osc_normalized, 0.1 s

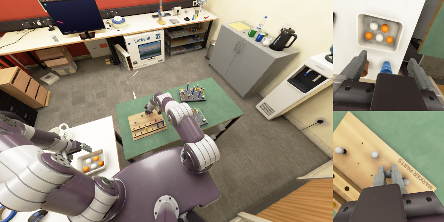R 609 -82 810, 27 31 -91, 76 -65 0, 17. L 361 384 990, 0 0 -100, 0 -100 0, 94. Base. Camera 10 -26 1703, 51 -21 -83, -38 -92 0

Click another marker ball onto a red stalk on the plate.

[-0.114, -0.047, 0.066, 0.003, 0.010, 0.050, 1.00, 0.000, 0.000, 0.000, 0.000, 0.000, 0.000, -1.00, 0.000, 0.000, 0.000]
